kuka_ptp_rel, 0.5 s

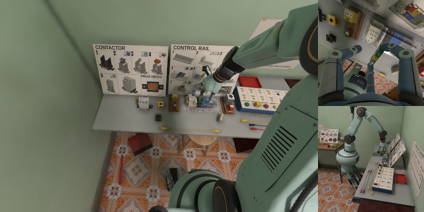R joints 8 19 113 24 44 72, 432 7 127, 2 26 -96, -13 -96 -26, 56, tips 0 -33 146, 33 16 147, -33 17 146. Torso joints 288. Base. Camera 39 213 673, 51 2 -86, 4 -100 0

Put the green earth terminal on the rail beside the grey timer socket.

PTP_REL {A1 10.72, A2 10.34, A3 -11.29, A4 -0.94, A5 5.32, A6 -14.47}
GRIP(41.2)
